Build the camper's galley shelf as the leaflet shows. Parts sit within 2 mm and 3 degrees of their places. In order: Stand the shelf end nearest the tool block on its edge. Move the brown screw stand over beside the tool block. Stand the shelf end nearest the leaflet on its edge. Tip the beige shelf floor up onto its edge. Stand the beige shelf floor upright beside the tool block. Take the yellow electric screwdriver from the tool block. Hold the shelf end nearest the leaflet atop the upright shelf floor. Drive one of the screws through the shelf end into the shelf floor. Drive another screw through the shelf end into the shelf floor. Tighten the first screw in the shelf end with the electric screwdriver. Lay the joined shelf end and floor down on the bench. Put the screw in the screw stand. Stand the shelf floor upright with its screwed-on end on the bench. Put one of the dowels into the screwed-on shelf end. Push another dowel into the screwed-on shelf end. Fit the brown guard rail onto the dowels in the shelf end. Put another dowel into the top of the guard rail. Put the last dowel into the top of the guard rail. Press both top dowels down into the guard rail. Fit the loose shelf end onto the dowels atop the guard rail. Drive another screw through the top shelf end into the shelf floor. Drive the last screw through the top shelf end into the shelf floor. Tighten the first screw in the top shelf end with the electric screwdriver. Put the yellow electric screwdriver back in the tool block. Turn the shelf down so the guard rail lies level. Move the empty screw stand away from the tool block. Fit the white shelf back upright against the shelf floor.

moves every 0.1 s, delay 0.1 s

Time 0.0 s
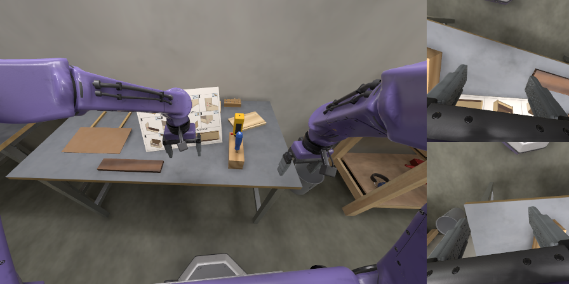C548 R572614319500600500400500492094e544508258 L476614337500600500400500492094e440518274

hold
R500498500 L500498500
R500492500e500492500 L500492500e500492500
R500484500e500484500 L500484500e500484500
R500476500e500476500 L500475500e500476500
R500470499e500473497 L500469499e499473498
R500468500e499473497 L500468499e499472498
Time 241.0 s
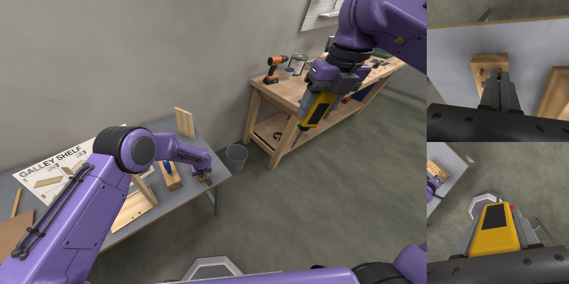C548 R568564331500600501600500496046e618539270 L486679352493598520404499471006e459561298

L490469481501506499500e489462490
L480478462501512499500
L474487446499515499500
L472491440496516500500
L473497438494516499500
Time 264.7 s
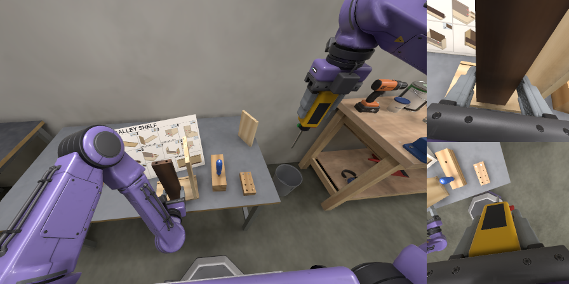C548 R568564331500600501600500496046e618539271 L459660323482541589598500520065e438565302

L499505500
hold
hold
L499507500
L499510500
L499512500
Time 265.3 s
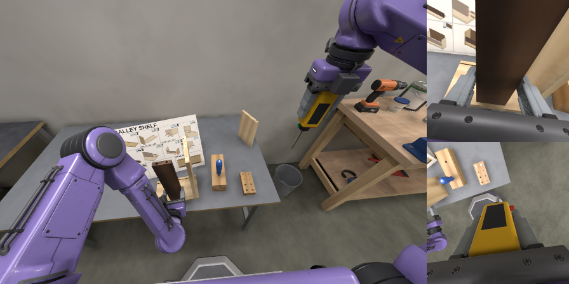C548 R568564331500600501600500496046e618539271 L459661323482541589598500520065e438566302

L499513500
L499513499
hold
hold
hold
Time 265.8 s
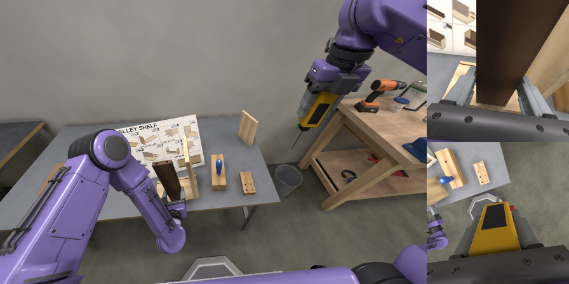C548 R568564331500600501600500496046e618539271 L459662323481539590598500520065e440568303

hold
L499505499
L499501499495500500520
L499500499
hold
L500498499
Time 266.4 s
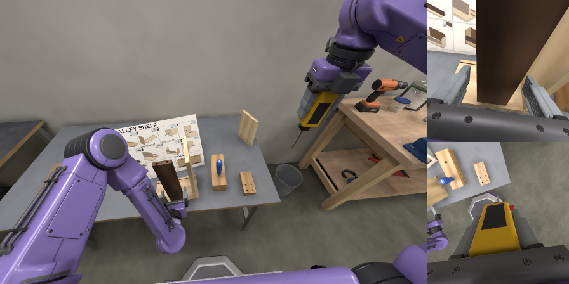C548 R568564331500600500600500496046e618539270 L459662322481541589598501520085e439567302

hold
hold
hold
hold
hold
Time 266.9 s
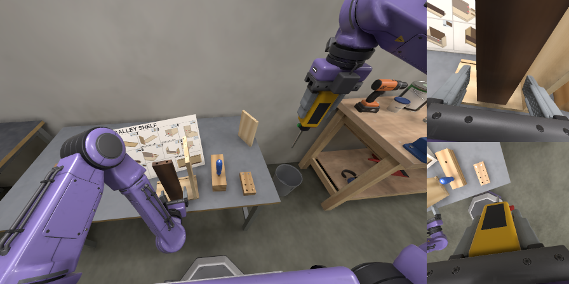C548 R568564331500600501600500496046e618539270 L459662322481542589598501520085e438566302

hold
L501497493
L503494487
L505490478
L508487473499500500485
